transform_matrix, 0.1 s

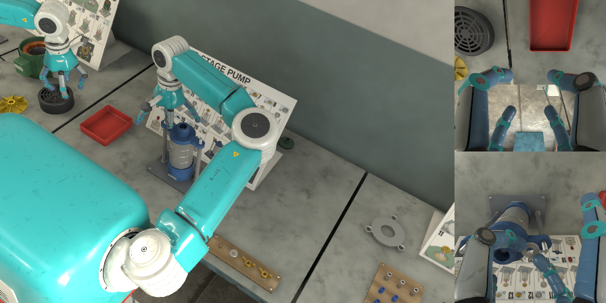R 425 -3 210, -1 0 -100, 71 71 -1, 16, tips 0 -15 111, 79 0 120, 0 14 110, -79 0 120. L 355 306 198, 0 0 -100, 71 -70 0, 59, tips 0 36 123, 37 0 124, 0 -37 123, -36 0 123. Base. Camera -221 -504 1004, 61 29 -74, 55 -82 13
right matrix: -0.706 0.708 -0.014 0.425 0.708 0.706 0.000 -0.003 0.010 -0.010 -1.000 0.210; gripper: 0.016; thumb: 0.000 -0.015 0.111; index: 0.079 0.000 0.120; middle: 0.000 0.014 0.110; ring: -0.079 0.000 0.120
left matrix: 0.701 0.714 0.005 0.355 0.714 -0.701 -0.002 0.306 0.002 0.005 -1.000 0.198; gripper: 0.059; thumb: 0.000 0.036 0.123; index: 0.037 0.000 0.124; middle: 0.000 -0.037 0.123; ring: -0.036 0.000 0.123
base: 0.000 0.000 0.000

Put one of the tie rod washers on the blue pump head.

right matrix: -0.718 0.696 -0.010 0.439 0.696 0.718 0.007 0.017 0.012 -0.002 -1.000 0.202; gripper: 0.001; thumb: 0.000 -0.011 0.109; middle: 0.000 0.011 0.108
left matrix: 0.700 0.714 0.005 0.355 0.714 -0.700 -0.003 0.306 0.001 0.005 -1.000 0.198; thumb: 0.000 0.037 0.123; index: 0.037 0.000 0.123; middle: 0.000 -0.036 0.123
